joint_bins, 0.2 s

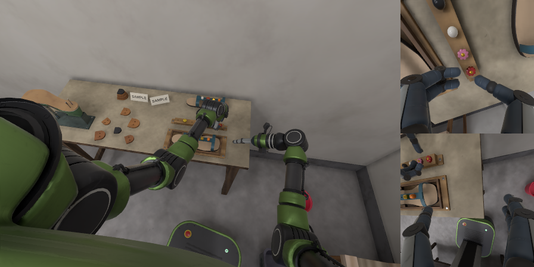R joints -5 11 83 57 -86 79, 572 -45 113, 23 31 -92, 20 -94 -26, 126, tips 0 -75 146, 12 74 147, -12 74 147. L joints -6 23 61 11 -40 164, 680 137 49, 7 -2 -100, 96 -29 7, 23, tips 0 21 129, 12 -19 130, -12 -20 131. Torso joints 712. Camera 98 24 922, 48 18 -86, 36 -93 0

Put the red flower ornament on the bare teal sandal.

128 128 128 128 128 128 255 128 128 128 128 128 128 128 128 128 128 131 121 130 130 124 46 128 128 128 128 128 128 128 128 128 128
